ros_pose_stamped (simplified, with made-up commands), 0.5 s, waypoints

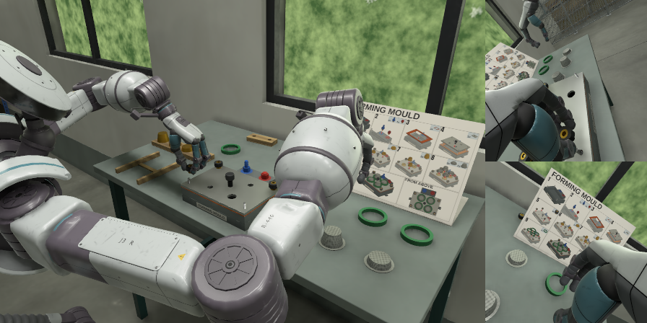R 778 -473 1036, 0 0 -100, 100 9 0, 42, tips 21 27 153, 34 89 155, 9 89 155. L 560 -38 985, 0 -2 -100, -50 87 -2, 16, tips 21 -39 152, 35 -75 154, 8 -76 154. Base. Camera 37 -964 1511, 56 70 -44, 78 -63 -3
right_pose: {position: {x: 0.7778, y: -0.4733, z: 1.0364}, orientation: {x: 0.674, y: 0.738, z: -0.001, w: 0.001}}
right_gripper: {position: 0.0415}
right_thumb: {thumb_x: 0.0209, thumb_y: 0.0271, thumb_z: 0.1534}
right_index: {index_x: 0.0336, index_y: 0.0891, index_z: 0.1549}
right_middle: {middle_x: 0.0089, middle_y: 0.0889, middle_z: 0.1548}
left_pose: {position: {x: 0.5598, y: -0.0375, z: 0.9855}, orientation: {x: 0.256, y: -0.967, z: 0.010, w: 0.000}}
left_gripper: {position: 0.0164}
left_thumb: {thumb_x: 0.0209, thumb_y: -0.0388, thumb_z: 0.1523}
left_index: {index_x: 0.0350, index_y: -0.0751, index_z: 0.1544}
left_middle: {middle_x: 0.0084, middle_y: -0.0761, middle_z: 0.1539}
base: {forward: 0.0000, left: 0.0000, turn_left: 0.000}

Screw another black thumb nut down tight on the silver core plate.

right_pose: {position: {x: 0.7780, y: -0.4737, z: 1.0360}, orientation: {x: 0.674, y: 0.738, z: -0.002, w: -0.002}}
right_gripper: {position: 0.0409}
right_thumb: {thumb_x: 0.0210, thumb_y: 0.0268, thumb_z: 0.1534}
right_index: {index_x: 0.0336, index_y: 0.0888, index_z: 0.1549}
right_middle: {middle_x: 0.0089, middle_y: 0.0890, middle_z: 0.1547}
left_pose: {position: {x: 0.5577, y: -0.0268, z: 0.9737}, orientation: {x: 0.258, y: -0.966, z: 0.006, w: 0.003}}
left_gripper: {position: 0.0029}
left_thumb: {thumb_x: 0.0252, thumb_y: -0.0721, thumb_z: 0.1386}
left_index: {index_x: 0.0311, index_y: -0.0573, index_z: 0.1474}
left_middle: {middle_x: 0.0077, middle_y: -0.0602, middle_z: 0.1469}
base: {forward: -0.0001, left: 0.0000, turn_left: 0.000}
